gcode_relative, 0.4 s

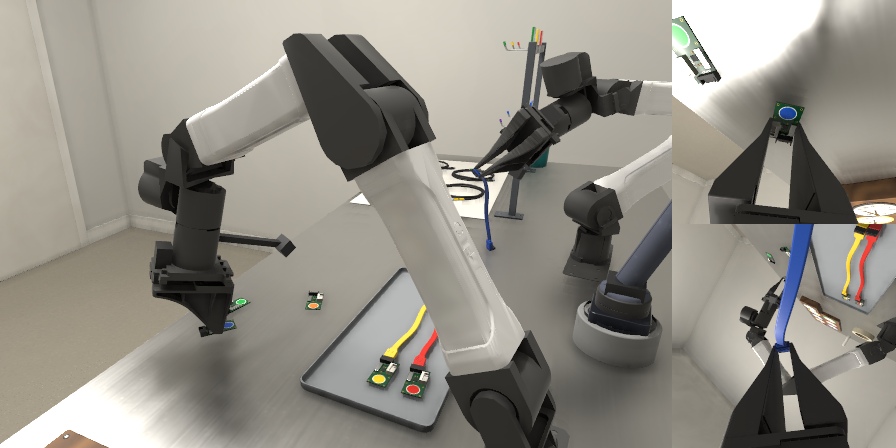R 235 -121 996, 50 80 -34, -73 18 -66, 13. L 477 279 833, 14 19 -97, -83 55 -1, 24. Camera 18 665 1193, 51 -78 -35, -84 -54 -2

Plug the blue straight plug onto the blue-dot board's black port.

T1 G91 G1 X0.0 Y0.0 Z0.3 A0.0 B0.0 C0.0 S2.8
T2 G91 G1 X-0.9 Y35.0 Z-12.8 A0.6 B-0.3 C-4.5 S14.0
